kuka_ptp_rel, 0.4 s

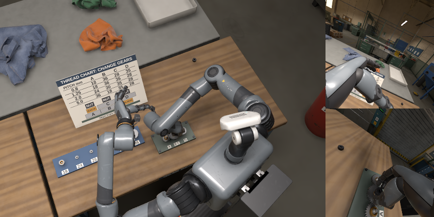R joints 70 30 -92 101 92 -102 -145, 398 -63 933, 0 -1 -100, -60 -80 1, 29, tips 17 24 124, 26 70 125, 6 70 125, -13 40 67. L joints 23 61 5 127 -102 58 -103, 486 84 1363, 15 -88 -45, -99 -15 -4, 96, tips 17 13 122, 29 -106 123, 6 -107 125, -18 -107 121. Torso joints 797. Base. Camera -66 465 2581, 32 -31 -89, -69 -73 0

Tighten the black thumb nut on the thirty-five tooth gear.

R: PTP_REL {A1 -0.39, A2 0.13, A3 0.57, A4 -0.04, A5 0.75, A6 0.23, A7 1.88}
R: GRIP(2.4)
R: SET_thumb({thumb_x 1.2, thumb_y 12.4, thumb_z -3.9})
R: SET_index({index_x 0.3, index_y -4.8, index_z -2.2})
R: SET_middle({middle_x 0.0, middle_y -4.7, middle_z -3.1})
R: SET_ring({ring_x 0.0, ring_y 0.0, ring_z -3.1})
L: PTP_REL {A1 -0.08, A2 0.02, A3 0.11, A4 0.09, A5 0.03, A6 0.02, A7 0.03}
